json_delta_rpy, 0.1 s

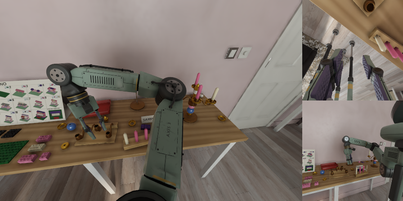R 559 147 201, -25 -18 -95, 56 -83 0, 40. Base. Camera 240 -19 563, 79 -18 -59, -22 -98 0

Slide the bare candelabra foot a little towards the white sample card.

{"base": {"forward": 18.9, "left": 13.8, "turn_left": -0.9}}
